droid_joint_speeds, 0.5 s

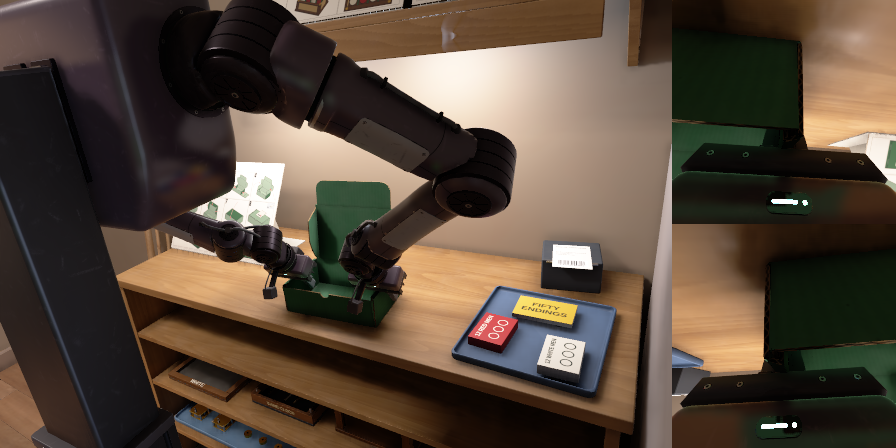R joints 40 47 -94 96 4 -48 89, 479 -167 828, 63 2 -78, -3 100 0, 9. L joints 30 28 -86 90 16 -61 73, 471 52 829, 63 2 -77, -3 100 0, 10. Torso joints 866. Base. Camera -371 -579 1368, 79 50 -35, 49 -86 -12

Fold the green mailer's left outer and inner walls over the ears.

[0.00, 0.02, 0.00, 0.06, 0.01, -0.04, -0.02, 0.55, 0.00, 0.03, -0.01, 0.07, 0.03, -0.06, -0.01, 0.55, 0.000, 0.000, -0.001, -0.002]
